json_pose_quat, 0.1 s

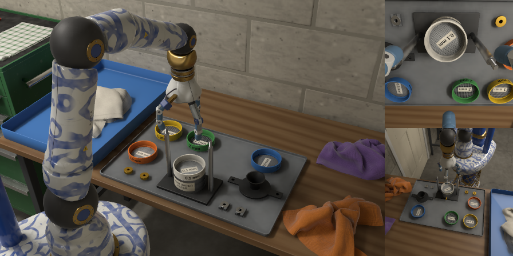R 440 107 227, 1 0 -100, 10 100 0, 110, tips 0 -63 147, 54 31 147, -54 31 147. Base. Camera -129 -690 912, 49 65 -58, 79 -61 -3
{"arm": {"position": [0.440, 0.107, 0.227], "rotation": [0.003, 0.049, 0.999, 0.002], "gripper": 0.110, "thumb": [0.000, -0.063, 0.147], "index": [0.054, 0.031, 0.147], "middle": [-0.054, 0.031, 0.147]}, "base": [0.000, 0.000, 0.000]}

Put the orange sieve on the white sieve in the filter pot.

{"arm": {"position": [0.435, 0.142, 0.250], "rotation": [0.001, 0.033, 0.999, 0.000], "thumb": [0.000, -0.064, 0.147], "index": [0.055, 0.032, 0.147], "middle": [-0.055, 0.031, 0.147]}}
